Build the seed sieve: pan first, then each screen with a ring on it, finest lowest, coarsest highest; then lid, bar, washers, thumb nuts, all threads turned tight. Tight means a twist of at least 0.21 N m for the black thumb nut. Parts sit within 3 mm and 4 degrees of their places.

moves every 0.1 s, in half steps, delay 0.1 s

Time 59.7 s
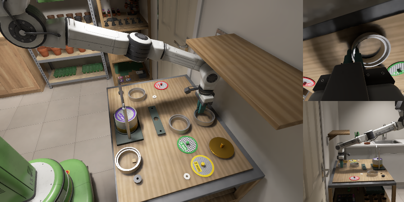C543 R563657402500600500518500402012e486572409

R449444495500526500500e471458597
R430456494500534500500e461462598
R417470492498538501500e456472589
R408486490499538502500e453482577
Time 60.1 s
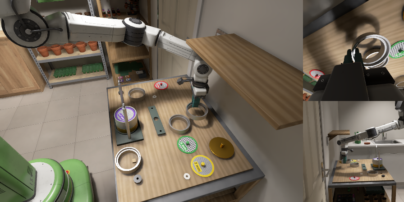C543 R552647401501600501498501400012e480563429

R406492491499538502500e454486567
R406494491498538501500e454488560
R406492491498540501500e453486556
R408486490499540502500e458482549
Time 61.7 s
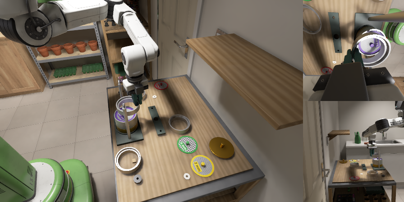C543 R480630385500600500410501457012e455545459

R485504492
R498500499
hold
hold
hold
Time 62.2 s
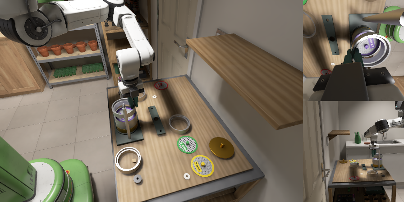C543 R478631384500600500409500459012e455546459

hold
R502500499
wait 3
R498510499
R497520497
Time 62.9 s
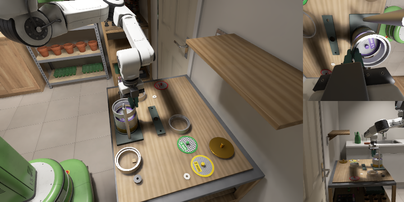C543 R478632384500600500409500459012e456547459

R498524499
R499520498
R500514500
R500508500500500500519
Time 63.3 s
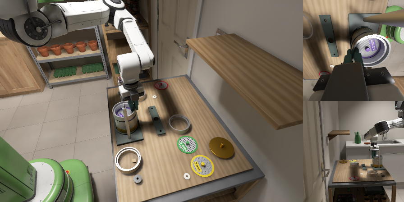C543 R478636384500600500409500459012e456550458

R500504500
hold
hold
hold
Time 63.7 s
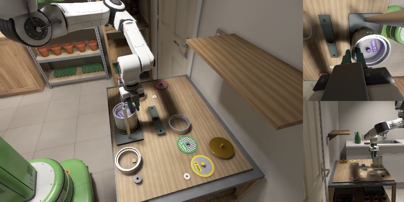C543 R478637384500600500409500459029e456551458

hold
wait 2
R499472498500500500508
R505448495e504464501
R527444478501496502500e525464487
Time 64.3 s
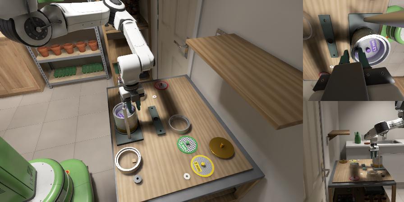C543 R478636384500600500409500459031e456550458

R553458458501494502500e547484466
R573484442500492500500e564504445
R580510436500490500500e567520436
R583526433500490500500e566528430
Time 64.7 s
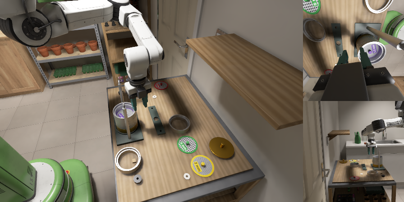C543 R488627376500600500411500455039e464546452

R585532433500490500500e559530430
R586534435499490498500e554532425
R584534435499488498500e549532422
R584534435499488498500e545528421
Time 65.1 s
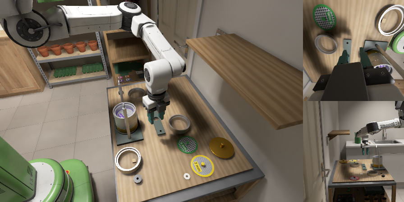C543 R508634361499600500415499448039e480554432

R583534433499490498500
R585532433499490498500
R586534435499490498500
R586534435499490498500
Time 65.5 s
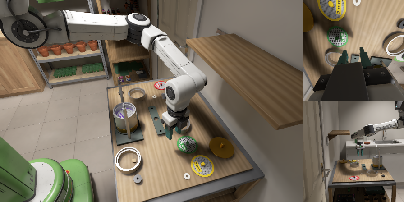C543 R523640348499600500419499442039e486559418

R584534435499490498500e523524394
R579534439499490498500e517522389
R574532444499492498500e509522390
R559534457501494498500
